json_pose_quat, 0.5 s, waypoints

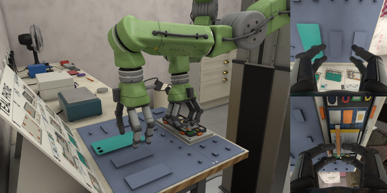R 362 46 23, 1 22 -97, -100 -2 -1, 12, tips 18 -14 131, 18 14 131, -18 14 130, -18 -14 130. L 575 95 80, 0 0 -100, 0 100 0, 64, tips 18 40 147, 18 -40 147, -18 -40 147, -18 40 147. Base. Camera 788 562 359, -45 -84 -32, -88 48 -4
{"right": {"position": [0.362, 0.046, 0.023], "rotation": [0.082, -0.710, 0.695, 0.077], "gripper": 0.012, "thumb": [0.018, -0.014, 0.131], "index": [0.018, 0.014, 0.131], "middle": [-0.018, 0.014, 0.130], "ring": [-0.018, -0.014, 0.130]}, "left": {"position": [0.575, 0.095, 0.080], "rotation": [0.000, 0.002, -1.000, 0.001], "gripper": 0.064, "thumb": [0.018, 0.040, 0.147], "index": [0.018, -0.040, 0.147], "middle": [-0.018, -0.040, 0.147], "ring": [-0.018, 0.040, 0.147]}, "base": [0.000, 0.000, 0.000]}

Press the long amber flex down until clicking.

{"right": {"position": [0.362, 0.016, 0.027], "rotation": [0.047, -0.713, 0.698, 0.045], "gripper": 0.000, "thumb": [0.018, -0.007, 0.131], "index": [0.018, 0.006, 0.131], "middle": [-0.018, 0.007, 0.131], "ring": [-0.018, -0.007, 0.130]}, "left": {"position": [0.575, 0.094, 0.080], "thumb": [0.019, 0.040, 0.147], "middle": [-0.018, -0.041, 0.147], "ring": [-0.018, 0.041, 0.147]}, "base": [0.000, -0.001, 0.000]}
